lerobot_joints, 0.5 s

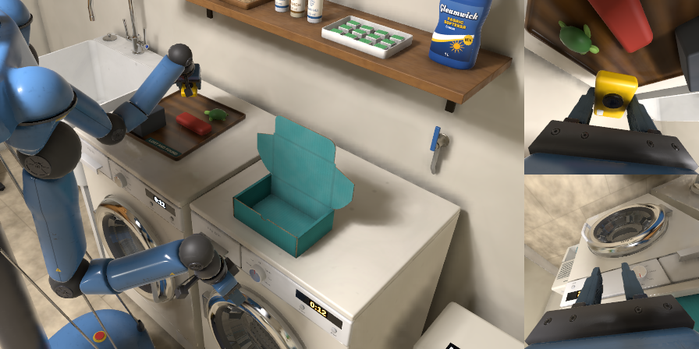R joints 34 -12 129 16 -98 -37, 388 -349 855, 40 6 -91, -14 99 0, 36. L joints 16 30 94 -26 -94 37, 625 471 987, 30 54 -79, -88 48 -1, 56. Torso joints 649. Base. Camera 33 -1122 1887, 39 69 -61, 88 -48 1
{"right_j1.pos": 33.7, "right_j2.pos": -11.8, "right_j3.pos": 128.5, "right_j4.pos": 15.7, "right_j5.pos": -98.1, "right_j6.pos": -37.1, "right_grip.pos": 38, "left_j1.pos": 15.8, "left_j2.pos": 29.8, "left_j3.pos": 94.2, "left_j4.pos": -25.8, "left_j5.pos": -94.5, "left_j6.pos": 36.7, "left_grip.pos": 59, "t1.pos": 648.6, "forward.pos": 0.0, "left.pos": 0.0, "turn_left.pos": 0.0}

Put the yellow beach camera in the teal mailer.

{"right_j1.pos": 33.8, "right_j2.pos": -11.8, "right_j3.pos": 128.5, "right_j4.pos": 15.8, "right_j5.pos": -98.0, "right_j6.pos": -37.1, "right_grip.pos": 38, "left_j1.pos": 2.8, "left_j2.pos": 21.4, "left_j3.pos": 107.0, "left_j4.pos": -30.4, "left_j5.pos": -98.7, "left_j6.pos": 38.0, "left_grip.pos": 53, "t1.pos": 648.7, "forward.pos": 0.0, "left.pos": 0.0, "turn_left.pos": 0.0}
